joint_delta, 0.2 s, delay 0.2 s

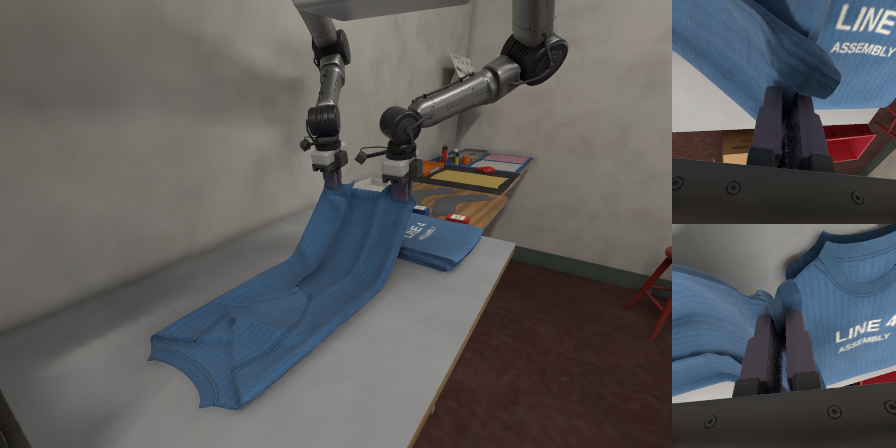R joints -63 14 -22 123 -9 -72 -62, -82 -172 994, -22 0 -98, -98 0 22, 8. L joints -55 4 -40 114 -24 -78 129, -84 37 994, -22 0 -98, -98 1 22, 8. Torso joints 682. Base. Camera 662 370 1232, -76 -54 -37, -58 81 0

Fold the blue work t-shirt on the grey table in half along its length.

R542490512547526410472499 L532480509544516427461499 B500500500
